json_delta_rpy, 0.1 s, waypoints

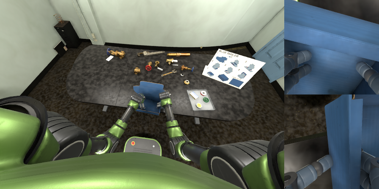R 473 -123 772, 2 28 -96, 7 96 28, 3, tips 0 -5 141, 12 15 145, -12 15 145. L 493 43 772, -1 -24 -97, 100 7 -3, 66, tips 0 46 146, 12 -38 146, -12 -37 146. Base. Camera 98 8 1644, 50 6 -86, 13 -99 0

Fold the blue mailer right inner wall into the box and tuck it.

{"right": {"position": {"x": 1.5, "y": -0.1, "z": 1.7}, "rotation": {"roll": 0.2, "pitch": -0.1, "yaw": 0.0}, "grip": 0.00, "thumb": {"thumb_x": 0.0, "thumb_y": 19.4, "thumb_z": -11.1}, "index": {"index_x": 0.0, "index_y": -18.3, "index_z": -7.8}, "middle": {"middle_x": 0.0, "middle_y": -16.4, "middle_z": -7.3}}, "left": {"position": {"x": -7.3, "y": 0.8, "z": -14.2}, "rotation": {"roll": -0.2, "pitch": 1.0, "yaw": 0.2}, "grip": 0.59, "thumb": {"thumb_x": 0.0, "thumb_y": -3.5, "thumb_z": 0.5}, "index": {"index_x": 0.0, "index_y": -21.8, "index_z": 0.6}, "middle": {"middle_x": 0.0, "middle_y": -0.4, "middle_z": 0.0}}, "base": {"forward": -0.1, "left": 0.3, "turn_left": 0.0}}
